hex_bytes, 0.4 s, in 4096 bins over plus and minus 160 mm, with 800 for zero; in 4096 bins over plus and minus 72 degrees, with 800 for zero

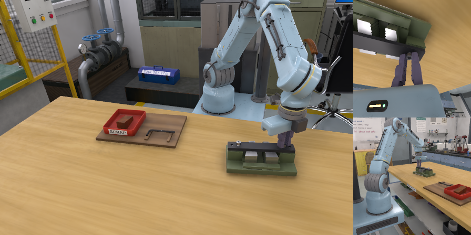R 276 468 583, 0 100 0, 93 0 36, 11. Camera 549, -4 53 84, 100 7 0

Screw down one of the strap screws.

7CB7EB8027F47FFD93FFF
